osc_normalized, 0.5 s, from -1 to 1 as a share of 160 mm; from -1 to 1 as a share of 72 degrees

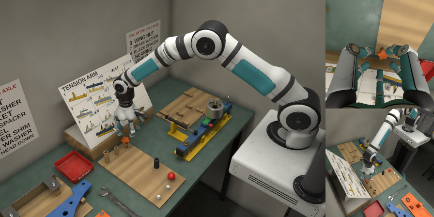R 673 169 112, 0 -1 -100, 68 73 -1, 56, tips 0 -37 146, 34 -11 146, 21 29 146, -21 29 146, -34 -11 146. Base. Camera -17 802 953, 49 -62 -61, -78 -63 2

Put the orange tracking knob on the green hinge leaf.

[0.045, 0.078, -0.066, 0.004, 0.002, 0.080, 0.25, 0.000, 0.000, 0.000, 0.000, 0.000, 0.000, 0.000, 0.000, 0.000, 0.000, 0.000, 0.000, 0.000, 0.000, 0.000, 0.000, 0.000, 0.000]
